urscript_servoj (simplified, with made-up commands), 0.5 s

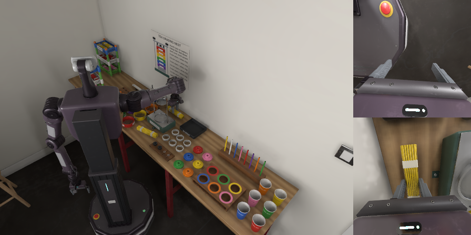R joints 93 67 -123 74 -61 9 64, 462 -509 826, 0 0 -100, -58 82 0, 35. L joints 8 21 -119 30 3 -8 117, 74 293 393, 0 0 -100, 0 100 0, 110. Torso joints 746. Base. Camera -1065 -327 2101, 75 -9 -66, -13 -99 0
right: servoj([1.6290, 1.1639, -2.1484, 1.2904, -1.0696, 0.1555, 1.1143])
right: rq_move(174)
left: servoj([0.1382, 0.3619, -2.0774, 0.5264, 0.0512, -0.1435, 2.0355])
left: rq_move(0)
set_torso([0.746])
set_base([0.000, 0.000, 0.0000])

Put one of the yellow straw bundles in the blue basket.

right: servoj([1.8828, 1.1538, -2.1033, 1.3713, -1.3545, 0.1673, 1.1156])
right: rq_move(180)
left: servoj([0.1406, 0.3655, -2.0777, 0.5329, 0.0502, -0.1452, 2.0351])
set_base([0.000, 0.000, -0.0001])
